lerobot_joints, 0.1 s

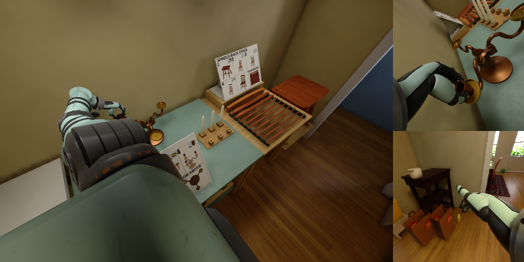R joints -28 44 44 99 55 -54 89, 277 -706 338, 74 6 -67, 8 -100 0, 0, tips 54 81 67, 19 68 88, 4 70 94. L joints -24 59 50 30 118 -81 -59, 45 790 200, 1 0 -100, -98 -20 -1, 24, tips 13 -21 104, 20 -57 105, 5 -57 105. Torso joints 418. Base. Head 54 50. Camera 37 64 786, 37 52 -77, 81 -59 0
{"right_j1.pos": -27.7, "right_j2.pos": 44.2, "right_j3.pos": 44.1, "right_j4.pos": 98.8, "right_j5.pos": 55.4, "right_j6.pos": -53.6, "right_j7.pos": 89.2, "right_grip.pos": 0, "right_thumb_x.pos": 54.4, "right_thumb_y.pos": 80.5, "right_thumb_z.pos": 67.3, "right_index_x.pos": 19.0, "right_index_y.pos": 67.9, "right_index_z.pos": 88.1, "right_middle_x.pos": 4.2, "right_middle_y.pos": 70.4, "right_middle_z.pos": 93.7, "left_j1.pos": -23.9, "left_j2.pos": 58.7, "left_j3.pos": 50.3, "left_j4.pos": 29.6, "left_j5.pos": 117.9, "left_j6.pos": -81.4, "left_j7.pos": -59.3, "left_grip.pos": 29, "left_thumb_x.pos": 12.5, "left_thumb_y.pos": -21.0, "left_thumb_z.pos": 104.2, "left_index_x.pos": 20.0, "left_index_y.pos": -57.4, "left_index_z.pos": 105.2, "left_middle_x.pos": 4.9, "left_middle_y.pos": -57.1, "left_middle_z.pos": 105.1, "t1.pos": 417.5, "forward.pos": 0.0, "left.pos": 0.0, "turn_left.pos": 0.0, "pan.pos": 54.0, "tilt.pos": 50.0}

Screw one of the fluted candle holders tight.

{"right_j1.pos": -27.6, "right_j2.pos": 44.2, "right_j3.pos": 44.1, "right_j4.pos": 98.8, "right_j5.pos": 55.4, "right_j6.pos": -53.6, "right_j7.pos": 89.2, "right_grip.pos": 0, "right_thumb_x.pos": 54.0, "right_thumb_y.pos": 80.8, "right_thumb_z.pos": 67.1, "right_index_x.pos": 19.1, "right_index_y.pos": 68.0, "right_index_z.pos": 88.1, "right_middle_x.pos": 4.3, "right_middle_y.pos": 70.1, "right_middle_z.pos": 93.8, "left_j1.pos": -23.1, "left_j2.pos": 59.4, "left_j3.pos": 50.0, "left_j4.pos": 28.2, "left_j5.pos": 117.8, "left_j6.pos": -81.8, "left_j7.pos": -59.4, "left_grip.pos": 11, "left_thumb_x.pos": 11.9, "left_thumb_y.pos": -28.7, "left_thumb_z.pos": 102.4, "left_index_x.pos": 19.3, "left_index_y.pos": -53.8, "left_index_z.pos": 104.6, "left_middle_x.pos": 4.7, "left_middle_y.pos": -54.0, "left_middle_z.pos": 103.8, "t1.pos": 417.5, "forward.pos": 0.0, "left.pos": 0.0, "turn_left.pos": 0.0, "pan.pos": 53.9, "tilt.pos": 50.0}
